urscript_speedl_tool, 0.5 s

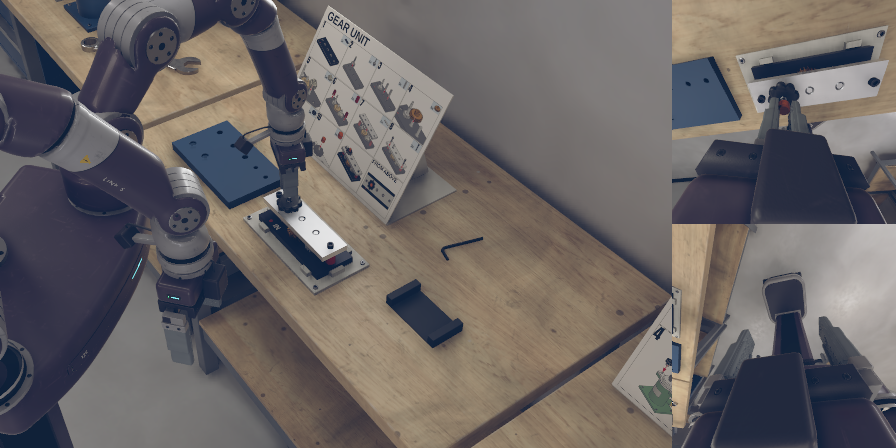R -185 920 782, 0 100 0, -25 0 -97, 94. L -90 1142 1327, 0 100 -1, 26 -1 -96, 17. Base. Camera 1256, 0 68 73, 100 0 0

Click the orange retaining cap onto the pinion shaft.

speedl(in_tool([0.000, 0.000, 0.000, 0.00, 0.00, 0.00]), a=5) # right
rq_move(0) # right
speedl(in_tool([-0.002, -0.001, 0.036, 0.01, 0.00, 0.00]), a=5) # left
rq_move(255) # left
set_base([0.000, 0.000, 0.000])
